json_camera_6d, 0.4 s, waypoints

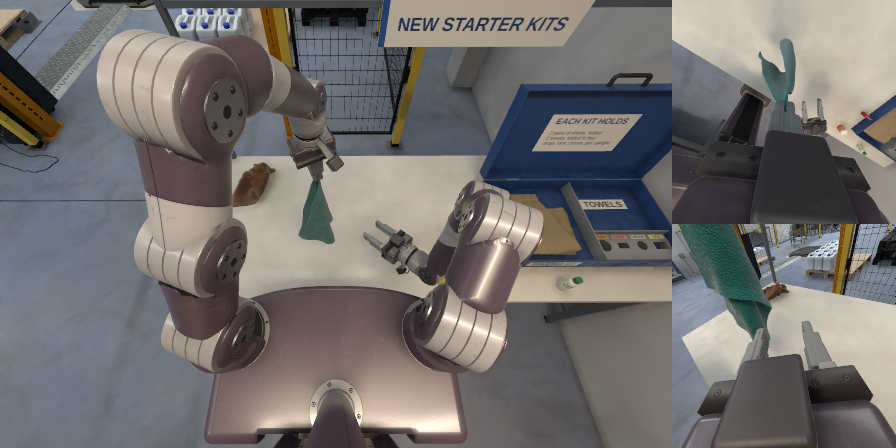R 122 22 884, -69 -51 51, 71 -62 33, 50. L -50 -126 672, 2 42 91, 90 -40 16, 3. Base. Head 0 62. Camera 1829, 0 -47 -88
{"right": {"position": [0.122, 0.022, 0.884], "rotation": [-0.147, -0.592, -0.793, 0.707, -0.623, 0.335], "gripper": 0.050}, "left": {"position": [-0.050, -0.126, 0.672], "rotation": [-0.430, -0.816, 0.385, 0.902, -0.400, 0.159], "gripper": 0.003}, "base": [0.000, 0.000, 0.000], "head": [-0.001, 1.084]}

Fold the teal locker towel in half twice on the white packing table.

{"right": {"position": [0.122, 0.022, 0.884], "rotation": [-0.147, -0.592, -0.793, 0.707, -0.623, 0.334], "gripper": 0.050}, "left": {"position": [-0.050, -0.126, 0.672], "rotation": [-0.431, -0.817, 0.385, 0.902, -0.400, 0.161], "gripper": 0.000}, "base": [0.000, 0.000, 0.000], "head": [-0.002, 1.084]}
